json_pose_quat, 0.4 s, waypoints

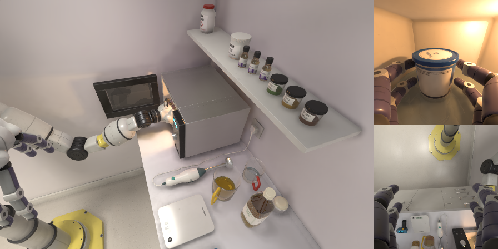R 449 -129 309, 0 0 -100, -7 100 0, 202, tips 29 -117 235, 29 116 235, -29 116 235, -29 -116 235. L 1108 395 62, 96 27 -10, 28 -96 -1, 111, tips 29 69 235, 29 -68 235, -29 -68 235, -29 68 235. Camera 869 -503 842, 16 68 -71, 98 -22 1
{"right": {"position": [0.449, -0.129, 0.309], "rotation": [0.000, 0.037, -0.999, 0.000], "gripper": 0.202, "thumb": [0.029, -0.117, 0.235], "index": [0.029, 0.116, 0.235], "middle": [-0.029, 0.116, 0.235], "ring": [-0.029, -0.116, 0.235]}, "left": {"position": [1.108, 0.395, 0.062], "rotation": [0.095, -0.735, -0.101, -0.664], "gripper": 0.111, "thumb": [0.029, 0.069, 0.235], "index": [0.029, -0.068, 0.235], "middle": [-0.029, -0.068, 0.235], "ring": [-0.029, 0.068, 0.235]}}

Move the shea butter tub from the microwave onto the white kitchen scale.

{"left": {"position": [1.108, 0.395, 0.063], "gripper": 0.103, "thumb": [0.029, 0.062, 0.235], "index": [0.029, -0.067, 0.234], "middle": [-0.029, -0.060, 0.235], "ring": [-0.029, 0.060, 0.235]}}
